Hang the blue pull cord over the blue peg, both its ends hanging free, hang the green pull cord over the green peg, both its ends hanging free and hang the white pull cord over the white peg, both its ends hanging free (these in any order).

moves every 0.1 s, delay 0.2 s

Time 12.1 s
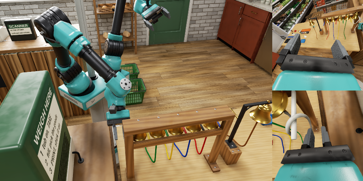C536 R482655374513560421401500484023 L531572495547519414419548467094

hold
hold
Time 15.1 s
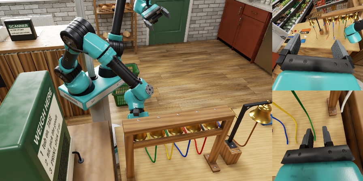C536 R505674390513562423402499482029 L531572495547520414419548467094

R510516473499500499497
R505513475
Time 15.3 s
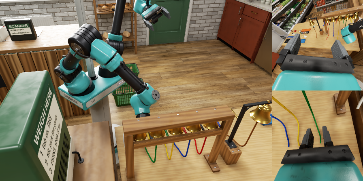C536 R512681387513562423401499483029 L531572495547520414419548467094

R503512482500500500500
R501512489500500500497
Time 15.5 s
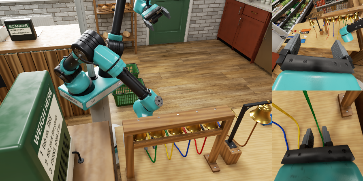C536 R514684381513562422401500483026 L531572495547519414419548467094

R500512494
R501507498
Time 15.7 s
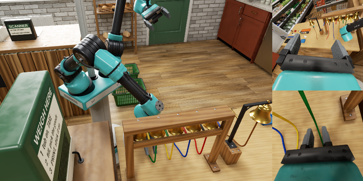C536 R515687377513562422401500483026 L531572495547519414419548467094

R501505500
hold
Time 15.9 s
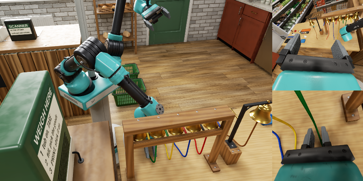C536 R515690375513562422401500483023 L531572495547519414419548467094

hold
hold
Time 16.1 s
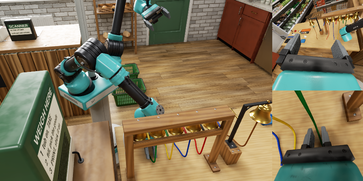C536 R515691375513562422401500483023 L531572495547519414419548467094

R500500499500501500489
hold
hold
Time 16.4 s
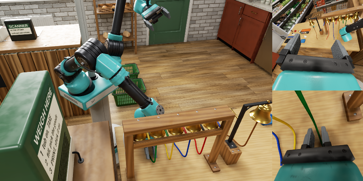C536 R515691375513562422401500483023 L531572495547519414419548467094

hold
R500500500500500500487
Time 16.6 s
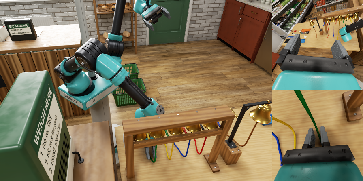C536 R515691375512562422401500484012 L531572495547519414419548467094

hold
hold
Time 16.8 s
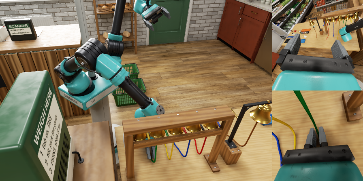C536 R515691375512562422401500484012 L531572495547519414419548467094

hold
R499497503
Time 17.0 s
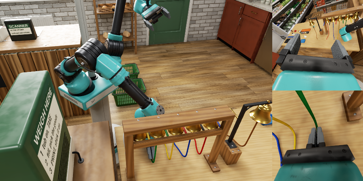C536 R515691375512562422401500484003 L531572495547519414419548467094

R498491508500499500500
R498484515
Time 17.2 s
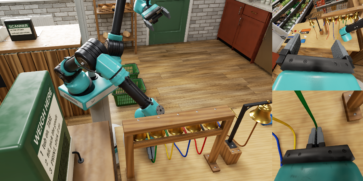C536 R515691375512562422401500484003 L531572495547519414419548467094

R498479521
R497474525501500501500
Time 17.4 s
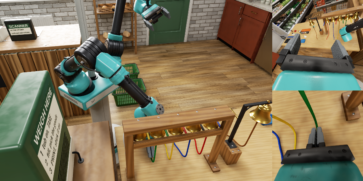C536 R515688377513562422401500483003 L531572495547519414419548467094

R497470528
R498464524500500500500
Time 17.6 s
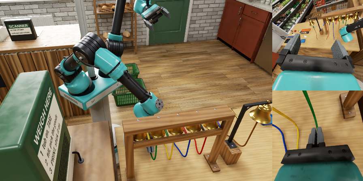C536 R514685381513562422401500483003 L531572495547519414419548467094

R500458513499500500500
R500453504499500500500
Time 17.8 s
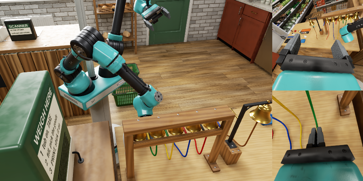C536 R514678387513562423401499483003 L531572495547520414419548467094

R501452499499500500500
R501453496498500499500
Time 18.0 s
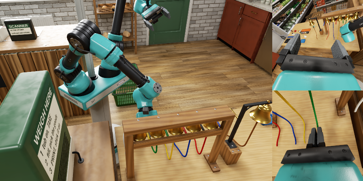C536 R514669391513562422402499483003 L531572495547519414419548467094

R501454495498500499500
R501457494498500500500
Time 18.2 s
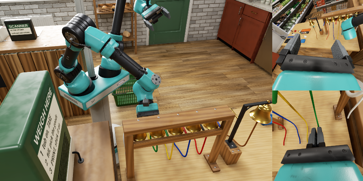C536 R514658390513561422402499483003 L531572495547519414419548467094

R501464494
R501471495499500499500
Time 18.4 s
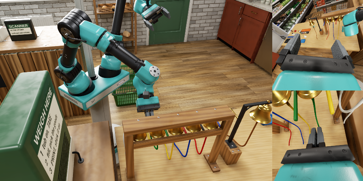C536 R514648389514560421402500483003 L531572495547519414419548467094

R500479497
R500487498
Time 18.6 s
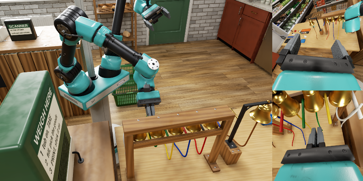C536 R514640388514559420402499483003 L531572495547519414419548467094

hold
hold
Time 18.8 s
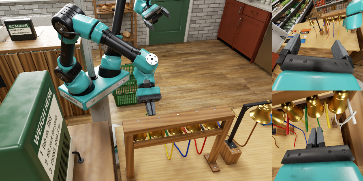C536 R515635387514558420402500483003 L531572495547519414419548467094

hold
hold
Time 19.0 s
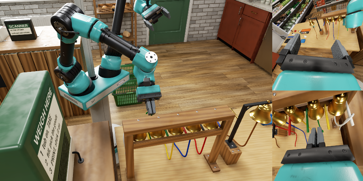C536 R514633387514558420402500483003 L531572495547519414419548467094

hold
hold
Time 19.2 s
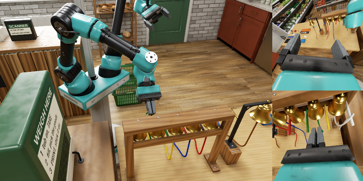C536 R514633387514558420402500483003 L531572495547519414419548467094

hold
R504497493
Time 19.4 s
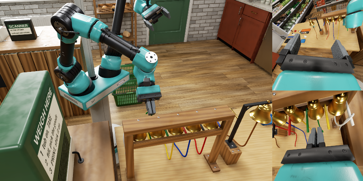C536 R514633387514558420402500483003 L531572495547519414419548467094

R508495485499500500500
R512494480
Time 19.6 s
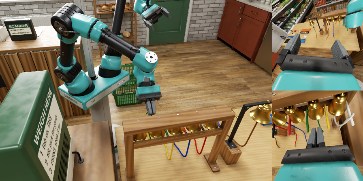C536 R514633387514558420402500483003 L531572495547519414419548467094

R516493480499500500500
R522495488499500500500
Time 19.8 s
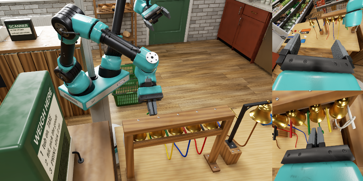C536 R516632384514558420402500483003 L531572495547520414419548467094

R527498498498500499500
R528504505
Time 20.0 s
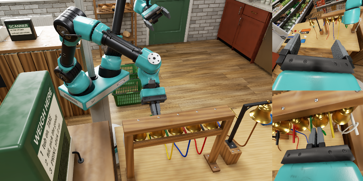C536 R520631379514558419401500483003 L531572495547520414419548467094

R524510507
R515517509
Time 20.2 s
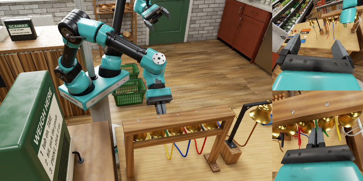C536 R526630379514556419401500483003 L531572495547520414419548467094

R507524509501500500500
R502529506
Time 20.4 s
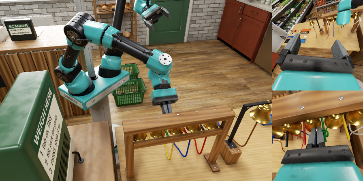C536 R531632380514556418401500483003 L531572495547520414419548467094

R499530503501500501500
R498529502501500501500
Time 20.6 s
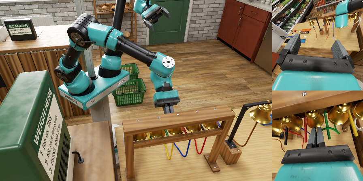C536 R533637382514556419401500483003 L531572495547519414419548467094

R498527500502500500500
R498523499
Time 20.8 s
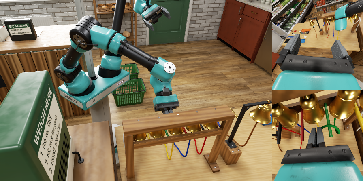C536 R533644383514557419401500483003 L531572495547519414419548467094

R499518500501500500520
R500509500
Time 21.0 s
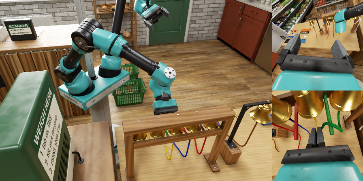C536 R532650383514558420401500483003 L531572495547519414419548467094

hold
hold
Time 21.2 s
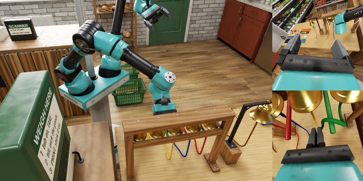C536 R532654383514559420401500483008 L531572495547519414419548467094

R500500500
hold
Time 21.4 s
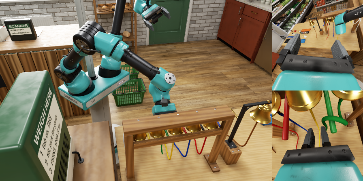C536 R532655383514559420401500483023 L531572495547519414419548467094

hold
hold
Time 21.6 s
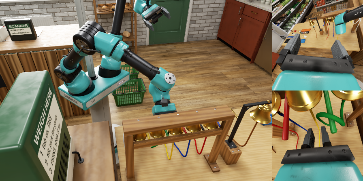C536 R532655383514559420401500483023 L531572495547519414419548467094

hold
hold
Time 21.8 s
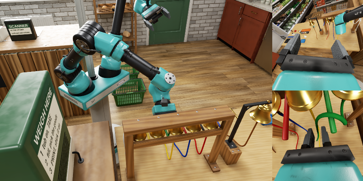C536 R532655383514559420401500483023 L531572495547519414419548467094

hold
hold
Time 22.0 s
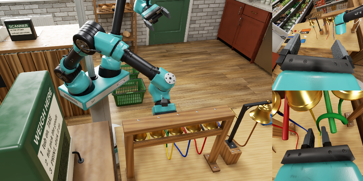C536 R532655383514559420401500483023 L531572495547519414419548467094

hold
hold
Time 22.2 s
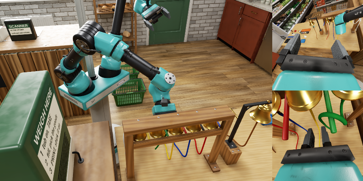C536 R532655383514559420401500483023 L531572495547519414419548467094

hold
hold
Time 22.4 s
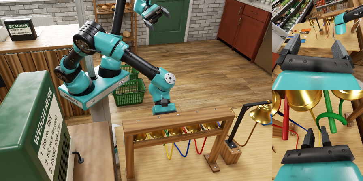C536 R532655383514559420401500483023 L531572495547519414419548467094

hold
hold
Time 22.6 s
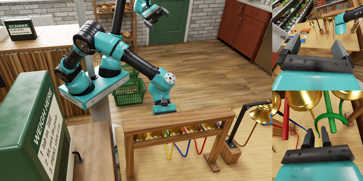C536 R532655383514559420401500483023 L531572495547519414419548467094

hold
hold
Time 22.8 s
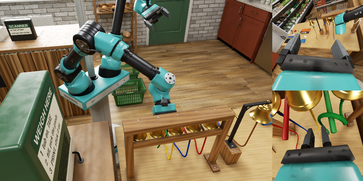C536 R532655383514559420401500483023 L531572495547519414419548467094

hold
hold
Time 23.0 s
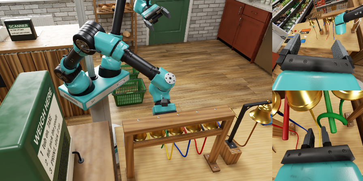C536 R532655383514559420401500483023 L531572495547519414419548467094

hold
hold
